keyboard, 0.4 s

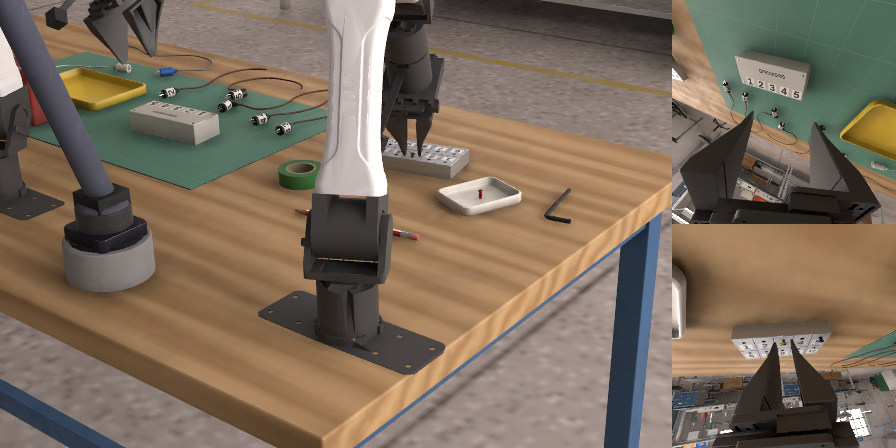R 86 544 1416, 13 86 48, -96 0 26, 18. L -315 460 1627, 47 88 7, -69 31 66, 75. Camera 1398, -1 42 91, 100 3 0

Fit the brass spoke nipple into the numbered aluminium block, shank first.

R> f1 x5
